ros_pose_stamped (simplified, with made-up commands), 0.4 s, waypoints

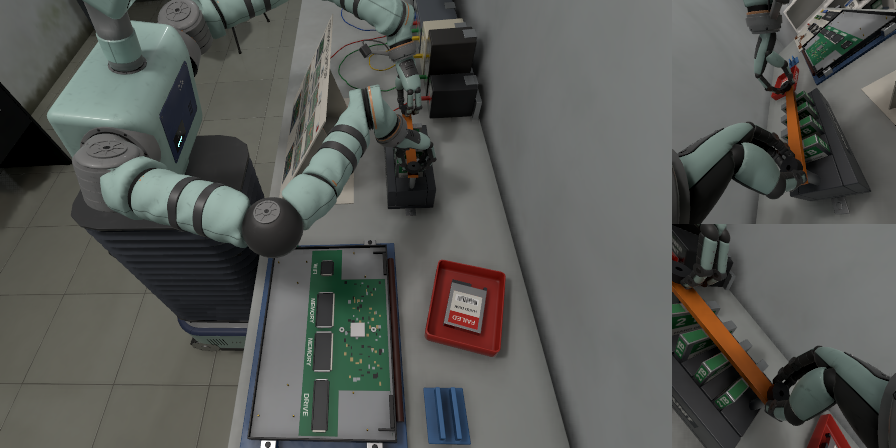R 617 -63 110, 0 1 -100, 99 11 0, 19, tips 12 22 104, 20 52 105, 5 55 106. L 615 130 111, 0 -1 -100, -44 90 -1, 17, tips 19 -24 104, 20 -54 105, 4 -53 104. Base. Camera 532 -664 743, -10 58 -81, 99 4 -9
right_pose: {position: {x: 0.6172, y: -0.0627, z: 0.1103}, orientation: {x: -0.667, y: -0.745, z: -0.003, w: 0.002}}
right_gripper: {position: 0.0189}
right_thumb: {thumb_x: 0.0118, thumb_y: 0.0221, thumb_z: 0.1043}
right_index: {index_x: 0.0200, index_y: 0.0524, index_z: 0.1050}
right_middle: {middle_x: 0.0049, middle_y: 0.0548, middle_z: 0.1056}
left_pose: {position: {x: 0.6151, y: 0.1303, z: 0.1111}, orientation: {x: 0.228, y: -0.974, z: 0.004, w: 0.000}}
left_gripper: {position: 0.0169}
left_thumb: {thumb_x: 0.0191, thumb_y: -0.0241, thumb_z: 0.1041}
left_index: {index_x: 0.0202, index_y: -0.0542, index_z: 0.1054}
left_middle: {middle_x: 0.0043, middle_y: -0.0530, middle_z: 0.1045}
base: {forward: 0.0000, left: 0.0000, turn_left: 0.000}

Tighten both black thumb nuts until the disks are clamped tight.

right_pose: {position: {x: 0.6178, y: -0.0618, z: 0.1094}, orientation: {x: -0.855, y: -0.518, z: -0.003, w: 0.003}}
right_gripper: {position: 0.0017}
right_thumb: {thumb_x: 0.0159, thumb_y: 0.0479, thumb_z: 0.0950}
right_index: {index_x: 0.0180, index_y: 0.0417, index_z: 0.1008}
right_middle: {middle_x: 0.0044, middle_y: 0.0388, middle_z: 0.0979}
left_pose: {position: {x: 0.6163, y: 0.1321, z: 0.1110}, orientation: {x: 0.224, y: -0.975, z: 0.000, w: 0.000}}
left_gripper: {position: 0.0016}
left_thumb: {thumb_x: 0.0057, thumb_y: -0.0483, thumb_z: 0.0938}
left_index: {index_x: 0.0183, index_y: -0.0411, index_z: 0.1010}
left_middle: {middle_x: 0.0046, middle_y: -0.0442, middle_z: 0.1004}
base: {forward: -0.0001, left: -0.0001, turn_left: 0.000}
